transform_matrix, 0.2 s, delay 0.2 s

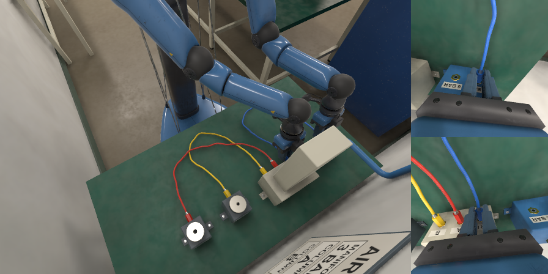R 607 87 54, 23 -1 -97, -1 100 -1, 17. L 608 257 54, 23 0 -97, -1 100 0, 17. Base. Camera 720 -290 767, -41 21 -89, 51 86 -3
right matrix: -0.973 -0.005 0.230 0.607 -0.007 1.000 -0.007 0.087 -0.230 -0.008 -0.973 0.054; gripper: 0.017
left matrix: -0.973 -0.006 0.232 0.608 -0.006 1.000 0.002 0.257 -0.232 0.001 -0.973 0.054; gripper: 0.017
base: 0.000 0.000 0.000

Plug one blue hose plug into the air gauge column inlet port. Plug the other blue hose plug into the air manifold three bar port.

right matrix: -0.966 -0.007 0.260 0.610 -0.007 1.000 0.001 0.088 -0.260 -0.001 -0.966 0.053; gripper: 0.000
left matrix: -0.965 -0.006 0.261 0.611 -0.006 1.000 0.002 0.258 -0.261 0.000 -0.965 0.053; gripper: 0.000
base: 0.001 0.000 -0.002
